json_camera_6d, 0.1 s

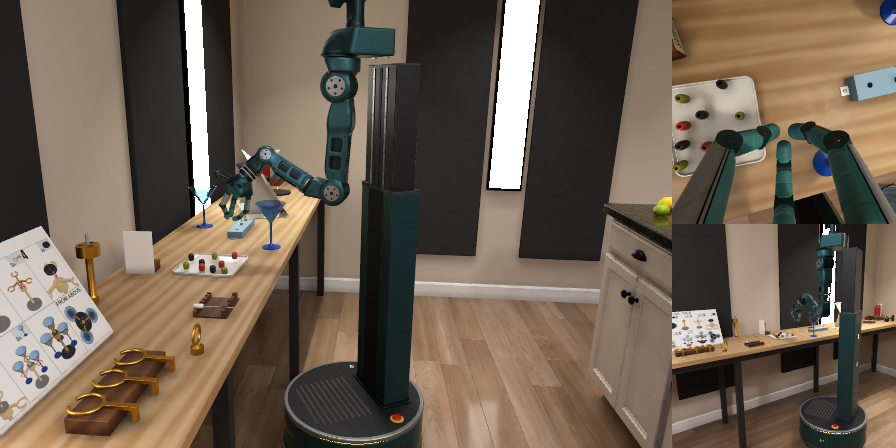R -368 -31 1862, -34 84 41, 71 -6 71, 13, tips 0 -15 152, 13 7 152, -13 7 153. Base. Camera 593, 1 -97 -25
{"arm": {"position": [-0.368, -0.031, 1.862], "rotation": [-0.620, -0.535, 0.574, 0.705, -0.061, 0.706], "gripper": 0.013, "thumb": [0.000, -0.015, 0.152], "index": [0.013, 0.007, 0.152], "middle": [-0.013, 0.007, 0.153]}, "base": [0.000, 0.000, 0.000]}

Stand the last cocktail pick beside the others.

{"arm": {"position": [-0.360, -0.006, 1.802], "rotation": [-0.707, -0.547, 0.448, 0.583, -0.094, 0.807], "gripper": 0.013, "thumb": [0.000, -0.014, 0.152], "index": [0.013, 0.008, 0.152], "middle": [-0.013, 0.007, 0.153]}, "base": [0.000, 0.000, 0.000]}
